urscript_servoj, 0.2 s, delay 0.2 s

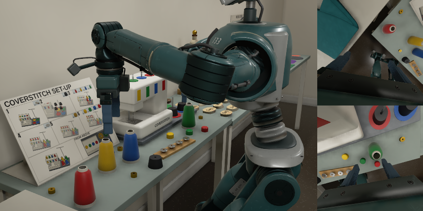R joints 56 104 -74 136 -98 72 -121, 255 -393 151, 2 -1 -100, -42 -91 0, 66. L joints 128 79 -114 119 -77 99 -131, 356 356 297, 0 -1 -100, 17 -99 1, 110. Torso joints 379. Base. Camera 69 1170 599, 19 -94 -30, -98 -20 0
servoj([0.9803, 1.8226, -1.2907, 2.3772, -1.7088, 1.2602, -2.1115]) # right
rq_move(102) # right
servoj([2.2420, 1.3791, -1.9924, 2.0737, -1.3402, 1.7203, -2.2891]) # left
rq_move(0) # left
set_torso([0.379])
set_base([0.000, 0.000, 0.0000])

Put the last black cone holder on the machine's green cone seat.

servoj([0.9733, 1.4668, -1.2107, 2.4865, -1.8091, 1.4734, -1.7071]) # right
